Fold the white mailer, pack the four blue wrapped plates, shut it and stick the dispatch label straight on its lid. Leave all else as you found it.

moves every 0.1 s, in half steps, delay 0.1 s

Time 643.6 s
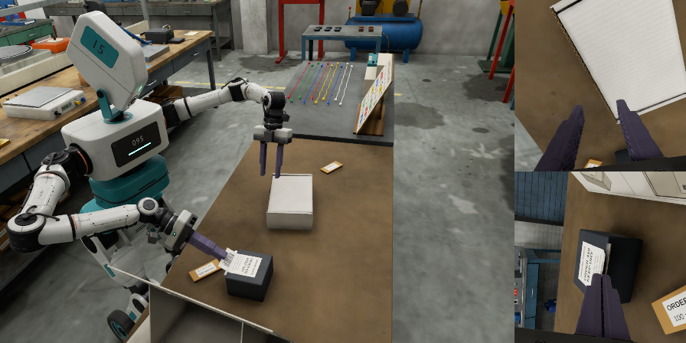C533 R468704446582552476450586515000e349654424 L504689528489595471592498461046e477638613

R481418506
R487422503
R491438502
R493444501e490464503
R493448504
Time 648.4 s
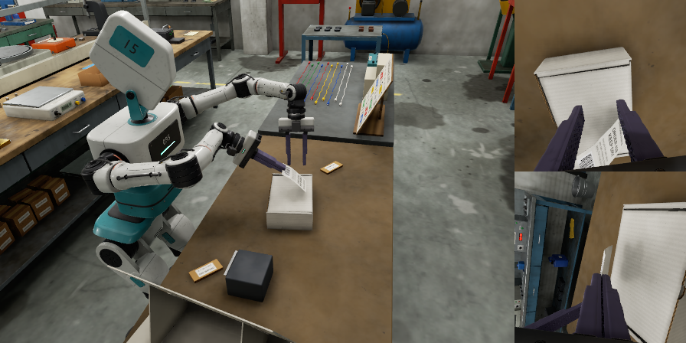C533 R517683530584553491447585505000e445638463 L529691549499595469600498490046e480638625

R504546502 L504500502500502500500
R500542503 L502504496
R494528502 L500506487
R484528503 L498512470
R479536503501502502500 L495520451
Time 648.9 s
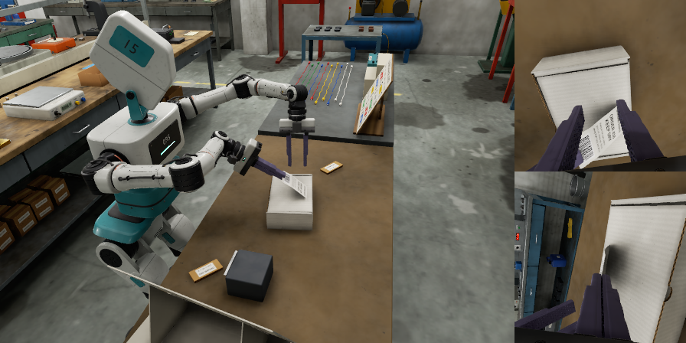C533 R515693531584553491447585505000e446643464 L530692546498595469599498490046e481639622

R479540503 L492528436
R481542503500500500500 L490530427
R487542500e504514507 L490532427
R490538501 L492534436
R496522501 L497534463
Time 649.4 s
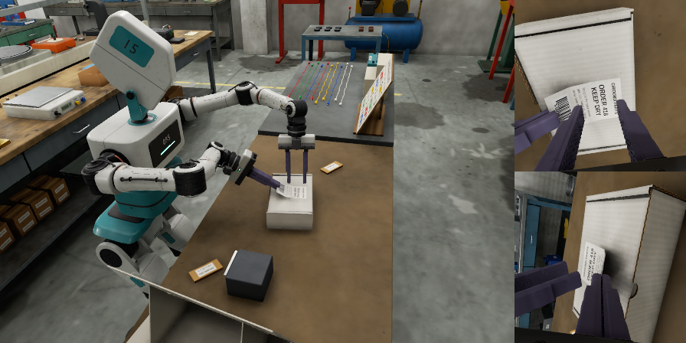C533 R511704531585553491448585506000e447648465 L528701528498595469599499489046e484642609

L500534487
L500526500
L500520503
L501516502
L502514499
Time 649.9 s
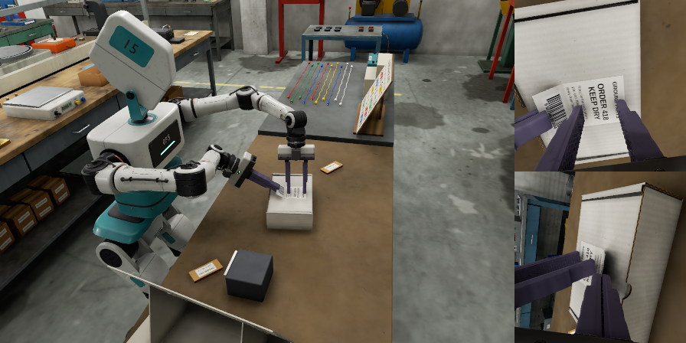C533 R511704531585552491448585506000e448648465 L527707526499595469599498490045e484645608

hold
R498504501
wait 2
R498502501500500503514
R498500501
hold
R498498501500500503516
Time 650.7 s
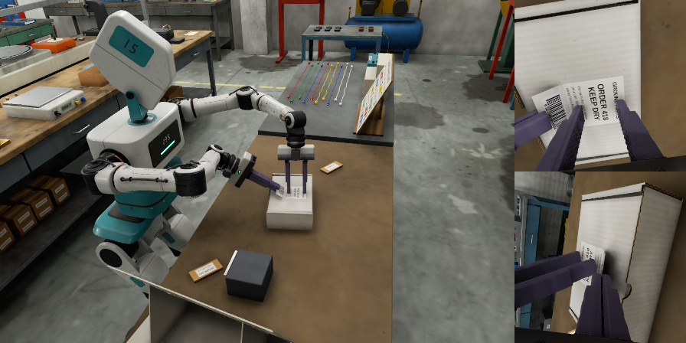C533 R511704531585552491448585506000e448648465 L527707526499595469599498490045e484645608

R496496501 L500512500500500500500
R490492501
R477490504
R470488502
R460484506
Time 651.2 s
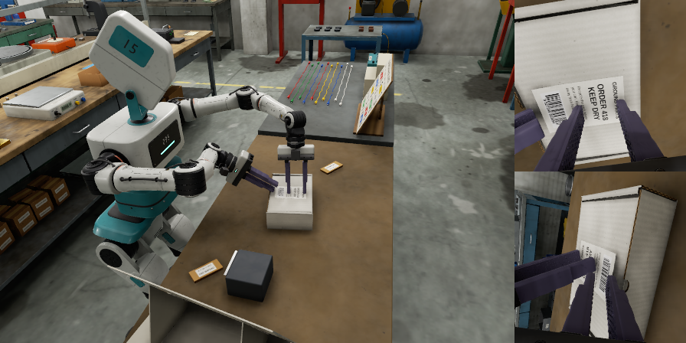C533 R506702532584553491447585506016e447647465 L527707526499595469599497490046e484645609

R456478498 L500510500
R471470467501500510500 L497500500
R491464431501500520500 L490488501
R498460415504500523500 L477486501
R498458415504500523500 L469494503e497486518
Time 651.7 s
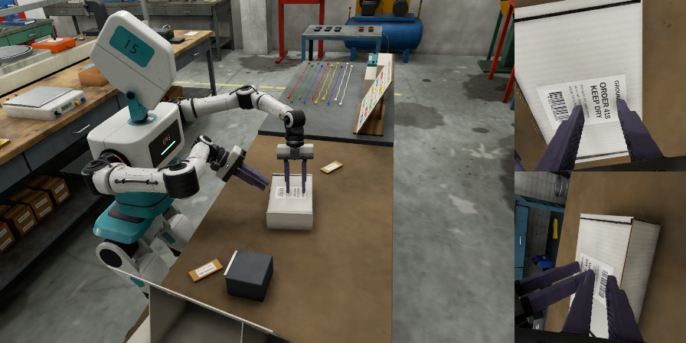C533 R500693519578563492438578507016e440640451 L525705526499595469599498490046e484644610

R498460415502500524500 L480508504
R498460415502502524500 L494514502
R498460415503502521500 L500514500
R497462420503500521500 L500508500
R498468433502500517500 L500510500
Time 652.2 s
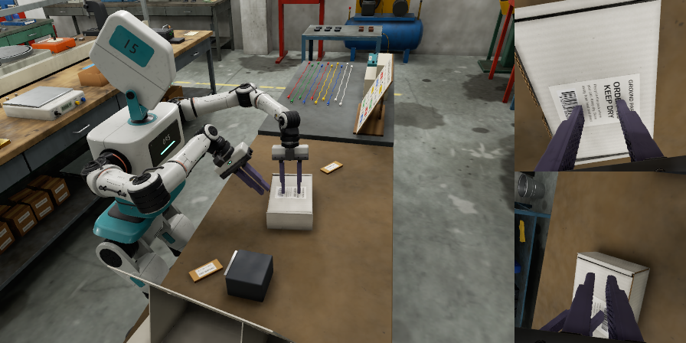C533 R499682496562578494422562509016e425635433 L522707527499595469599497490045e484643612

R499478453500500513500
R500488476 L496500501
R501498492500502503500 L490488501
L479486503
L471494504
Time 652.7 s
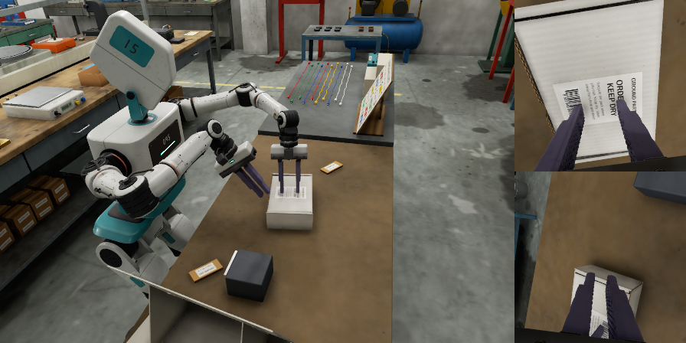C533 R499679490557582494418557509016e422634430 L520705527499595469599498490046e483642614

L479508503
L493514501
L500514500
L500510500
L500510500
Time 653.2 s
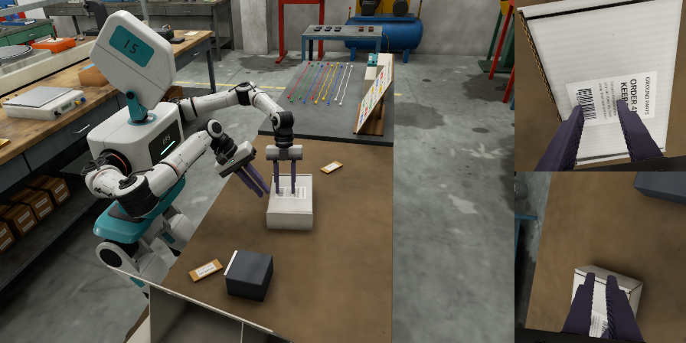C533 R499679490557582494419557509016e422634430 L517707527499595469599497490045e483643615

L500508500
L498486501
L494458500
L484438500
L476442502
L477456504
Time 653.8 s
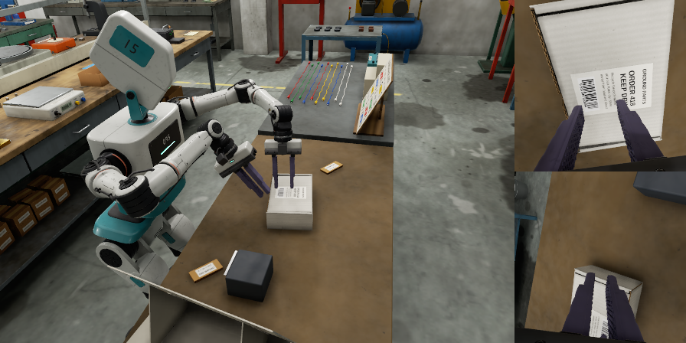C533 R499679490557582494419557509016e422634430 L514698528499595469599497490046e482638616

L481470503
L487484500
hold
hold
hold
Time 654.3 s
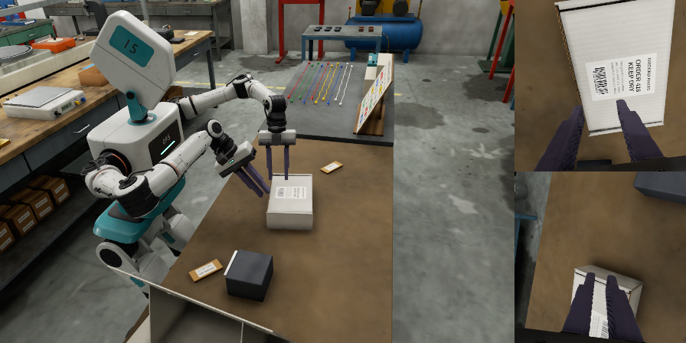C533 R499679490557582494419557509016e422634430 L511692528499595469599498490046e481636617

hold
R500498500
R500492500e497490500 L500494500e499486498
R500480500e498476501 L500480500e499472498
R500466500e500466500 L501464502e500464500
R500454500e500458500 L500452500e500458500
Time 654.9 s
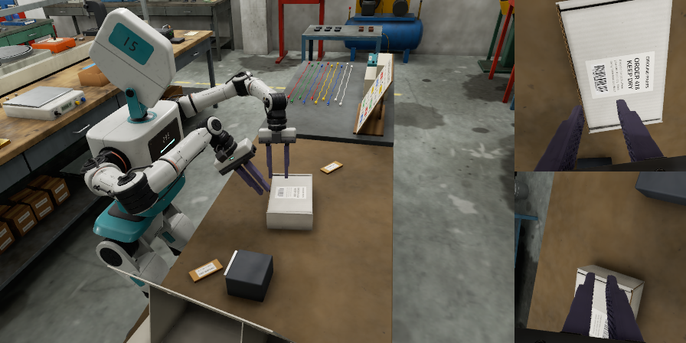C533 R499674490557582494419557509016e422630430 L511687528499595469599498490046e481631617

R500448500e500454500 L500448500e499456498
R500454500e500456500 L500454500e500458497
R500458500e500458500 L500460500e500458500
R500462500e500460500 L500462500e500458500
R500460500e500460500 L500460500e500460500
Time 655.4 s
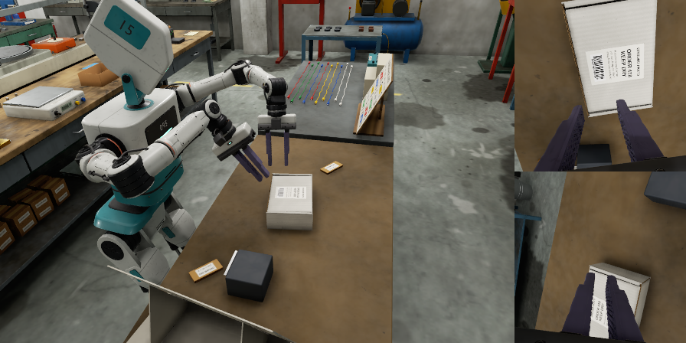C533 R499661490557582494419557509016e422617430 L511675528499595469599498490046e481619617

R500460500e500460500 L500460500e500460500
R500460500e500460500 L500460500e500460500
R500462500e500460500 L500462500e500460500
R500466500e500462500 L500468500e500462500
R500478500e500470497 L500478500e501470502
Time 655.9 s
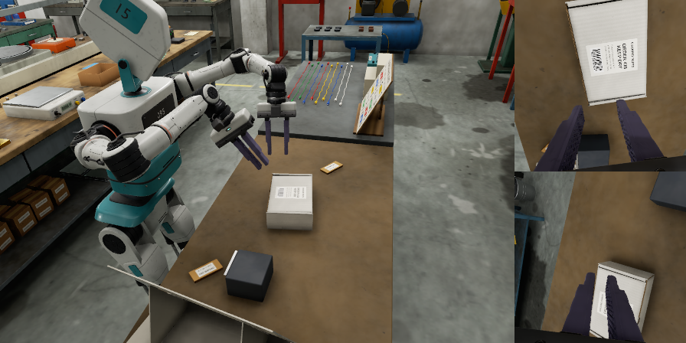C533 R499651490557582494419557509016e422606430 L511664528499595469599498490046e481607617

R500492500
hold
hold
hold
hold
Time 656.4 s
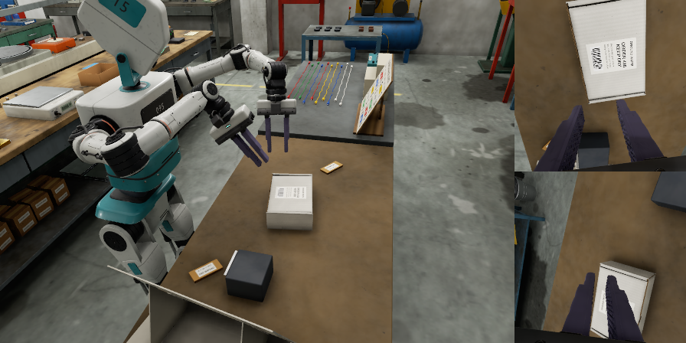C533 R499650490557582494419557509016e422605430 L511663528499595469599498490046e481606617

R484498472511512501540 L494508502503510497540
R467496444520524501540 L490518503506520495540
R463496432524528503540 L487522500506524492540
R464496433524528503540 L487522500506524492540
R462496435524528503529 L490524503506524492540
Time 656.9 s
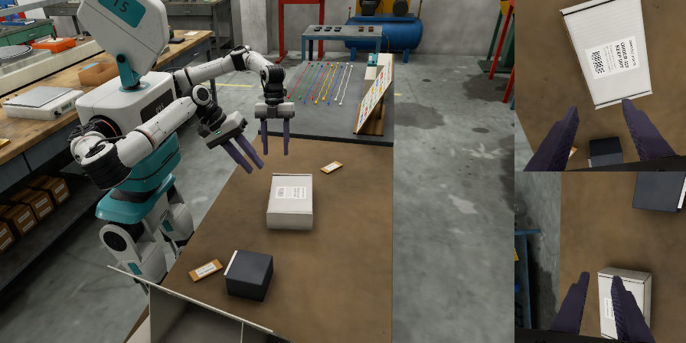C533 R492649476555584497422552535052e410609420 L509667528499596473596493473082e482607616

R462496435524528503500 L490522503508524493534
R462496435524528503500 L487522503508524493500
R465496435523528502500 L489522502506524492500
R465496435521528503500 L490522503506522492500
R462496435522526505500 L490522503506522492500
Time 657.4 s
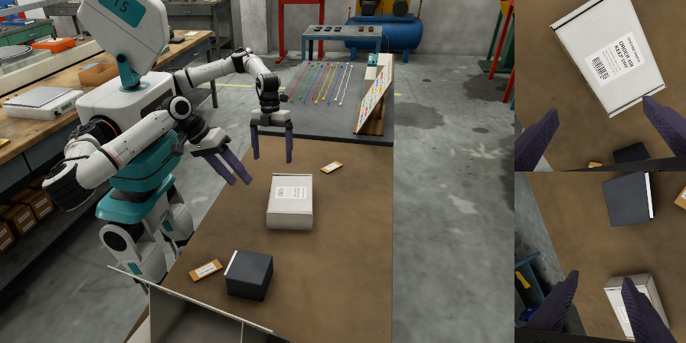C533 R483648459553585502433541562060e395613413 L506673529501598479588489453116e482608615

R464496433524528503500 L490522503508524493500
R464496433524528503500 L489522502508524493500
R462496435522528505500 L489520502506524492500
R464496436521528503500 L490520503506522492500
R465496435523528502500 L490522503506522492500
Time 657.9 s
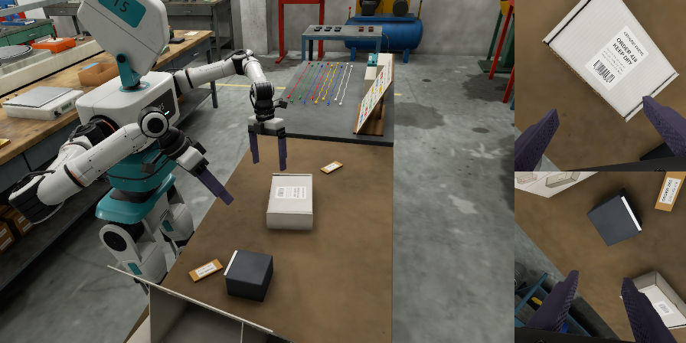C533 R472647439551586508454520587060e373619409 L503680530505599486572487432116e483610613

R465496435524528503500 L490522503508524493500
R465496435524528503500 L490522503506524495500
R465496435523528502500 L490522503505522493500
R465494435521528503500 L489522502506522492500
R464494433522528505500 L490520501508524493500e501496489
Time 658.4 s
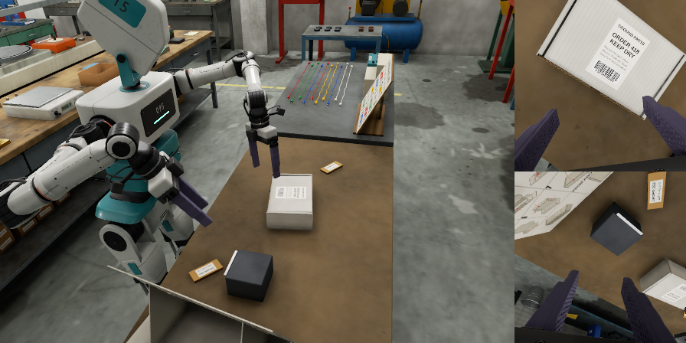C533 R462645421552584513479497598060e360622410 L500686531509599490554487417116e483611611

R464496433524528503500 L491522502508524493500
R465496435523528502500 L491520502506524492500
R465496435523528502500 L490522503506524492500
R465496435524528503500 L490520503506522492500
R465494435522528505500 L490520501506522492500
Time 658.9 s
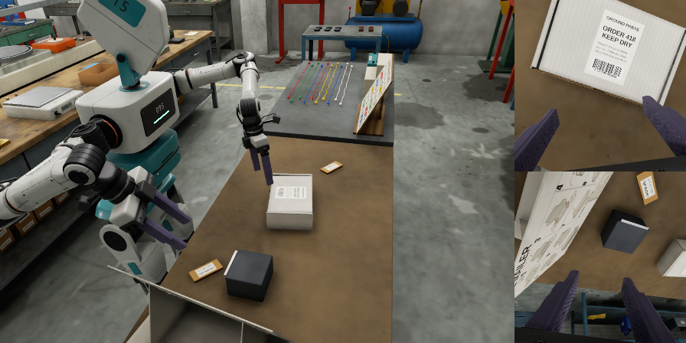C533 R453644402554582519506474596060e353624411 L497692532514599494533490406116e484612609

R464494433521528503500 L490522501508524493500
R465494432523528502500 L490522503508524493500
R467496434523528502500 L490520503505524493500
R472504440521526503500 L491522502505522493500
R483516443520524504500 L490522501506522492500
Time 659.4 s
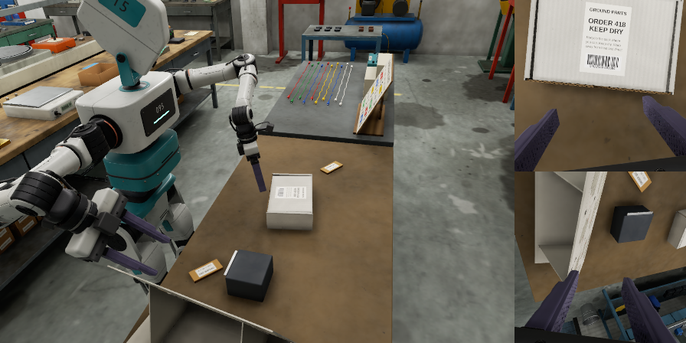C533 R443643384557579522531454583060e353624411 L494698532520598496510494401116e484613607

R509546458513516502500 L490520501506524492500
R532572475 L490520501508524493500
R536566493 L493518501506518495500
R530546504 L496512501505512496500
R515524505 L497506503502506499500
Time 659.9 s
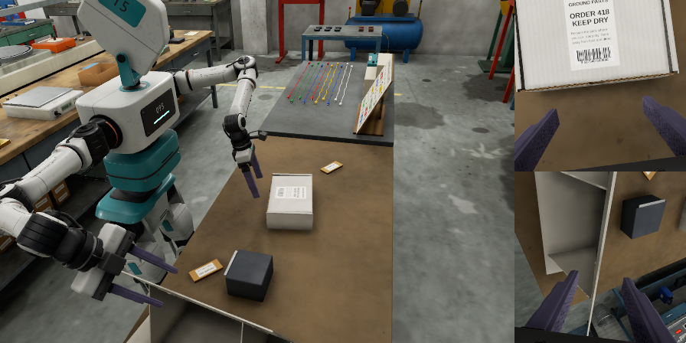C533 R450658378558578523537450578060e356624411 L492703532525597498491500400116e484614605

R504506502
hold
hold
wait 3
R500498500
hold
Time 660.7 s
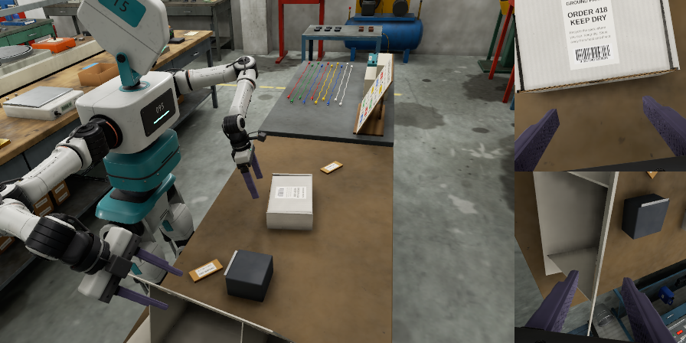C533 R450658378558578523537450578060e356624411 L492703532525597497490500401116e484614605

hold
hold
L506540498
L513578497
L525582495
L539566493
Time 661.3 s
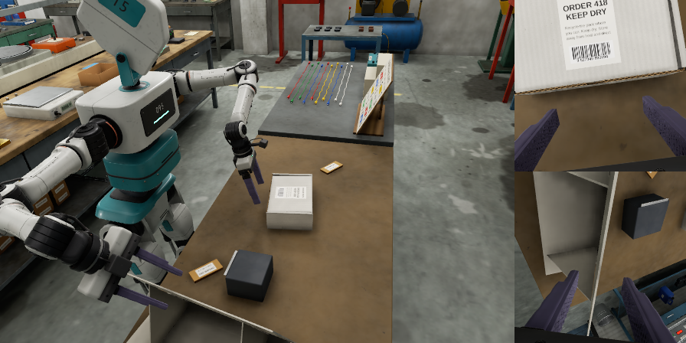C533 R450658378558578523537450578060e356624411 L494714532525597498490500400116e485622602

L550538494
L557510493
L564500492
L567498492
L567498492
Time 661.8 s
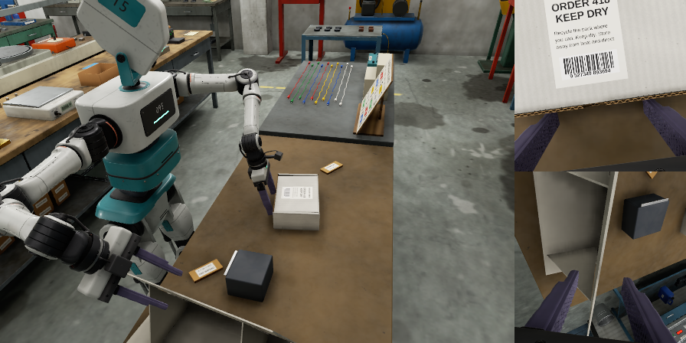C533 R450658378558578523537450578060e356624411 L508721530524597498490500401116e485626600

L567498492
L564498492
L563498493
L553498494
L533494495
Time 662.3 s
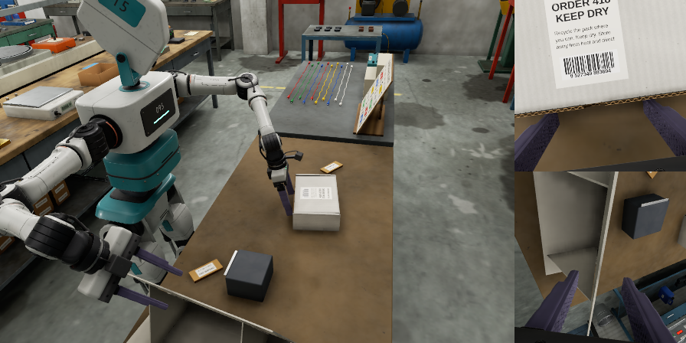C533 R450658378558578522537450578060e356624411 L525721529524597498490500400116e485629596

L490476501
L457454505
L453430506
L469418503
L480428501e496450511
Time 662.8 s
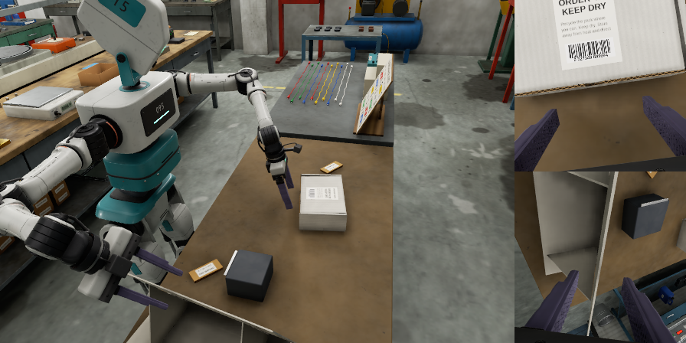C533 R450658378558578523537450578060e356624411 L520709529526597497490500401116e485620601

L486448502e497464505
L493472501
hold
hold
hold
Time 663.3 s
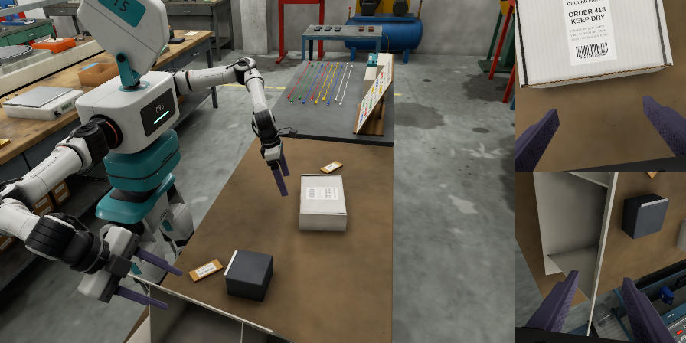C533 R450658378558578523537450578060e356624411 L518699529525597497490500400116e485615602

hold
hold
R507506496500498500490 L487488540
R515514495 L473474579501498502500
R517514501 L470468594500498503500
R514514504 L470470594501498504500
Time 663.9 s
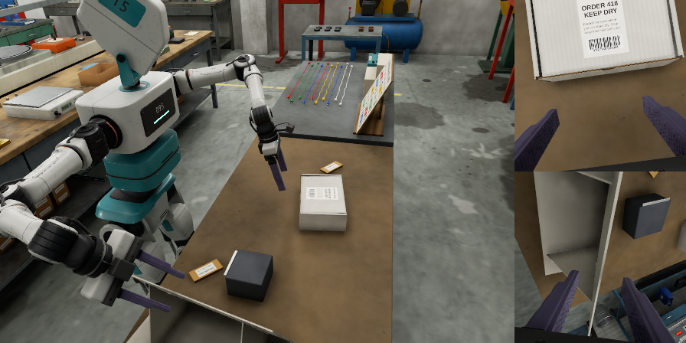C533 R452660378558578523536450578050e358624410 L514696540525597498491500400116e483612616

R511516504 L470470591501498504500
R511516504 L470470591501498504500
R510514505 L469470593502498506500
R510514505500500500486 L469470593502496506500
R511514504 L470470591501496504500
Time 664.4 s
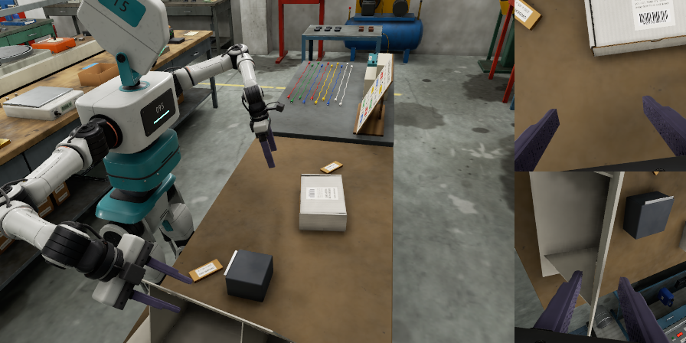C533 R455664379558578523536450578050e359625410 L505687565522598498492500400116e473610641

R511516504 L469470593501498504500e441500582
R511514504 L470470594501498504500
R511514504 L469470593501498504500
R511516504 L469470593502498506500
R511516504500500500488 L469470593502498506500
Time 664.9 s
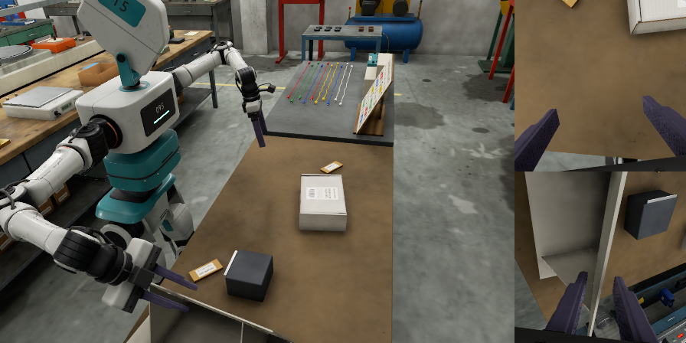C533 R458668380558578523536450578036e361625410 L497679591519598498494499400116e454614663

R511514504 L470470591501496504500
R510514505 L470470591501496504500
R511514504 L470470594504498505500
R511514504 L470472591504498505500
R511516504 L476478573501498504500
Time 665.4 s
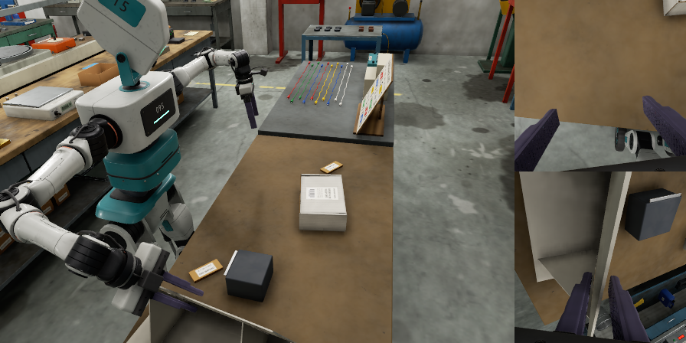C533 R462672381558578524536450578024e362626410 L488671616515599499496500400116e433625675

R510514505 L483484551
R507508502 L492490528
R503504500
L498500501
R500500500500500500476
